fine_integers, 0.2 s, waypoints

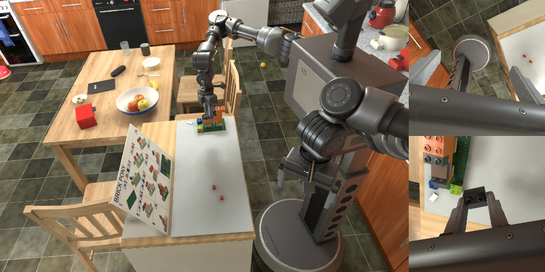R 411 -396 182, 0 0 -100, -27 96 0, 31. L 351 338 463, 0 0 -100, 64 -77 0, 110. Base. Camera 656 679 1078, -14 -71 -69, -96 27 -8
41100,-39595,18184,-4300,31084,30,3079,35070,33815,46257,29558,10640,-49,11000,0,0,0

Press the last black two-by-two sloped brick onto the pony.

41102,-39503,18223,-4299,31085,13,149,35071,33925,46222,29549,10639,-57,11000,0,0,2
